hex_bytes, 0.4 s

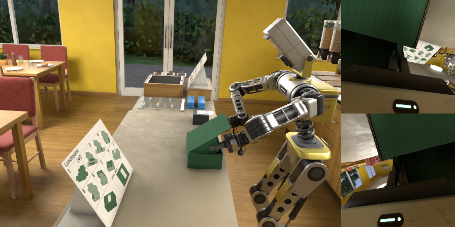R 225 648 1528, -94 33 3, -4 -3 -100, 5. L 220 649 1297, -95 33 1, 0 3 -100, 5. Base. Camera 762, 1 34 94, 100 -3 0

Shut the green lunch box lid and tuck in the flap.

7FE7FD7F07EB8057F8A2D7FC7FE7F080F816805A2D800800800
